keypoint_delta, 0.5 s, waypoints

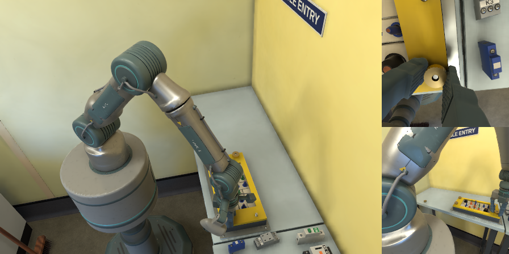R 29 915 521, 0 100 0, -26 0 -97, 26. Base. Camera 973, -7 67 74, 99 11 0

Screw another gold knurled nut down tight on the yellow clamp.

R500499500504500513498501489 B500500500
